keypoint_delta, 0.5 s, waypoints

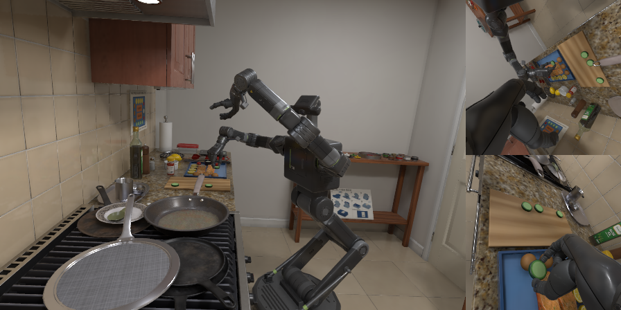R -75 439 1632, -1 100 0, -58 -1 -81, 21, tips 15 21 124, 16 69 125, 7 45 63, -10 43 56, -22 42 51. L -62 92 1271, -85 40 34, -52 -49 -70, 66, tips 15 -6 124, 24 -88 125, 6 -87 126, -10 -40 66, -22 -39 60. Base. Camera 1417, 1 22 98, 100 -6 0

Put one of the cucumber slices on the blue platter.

R510500630487500491513500509t501507499i501493499m500500500r500500500l500500500 L501499501497500493500504501m500500500r500500500l500500500 B500500500
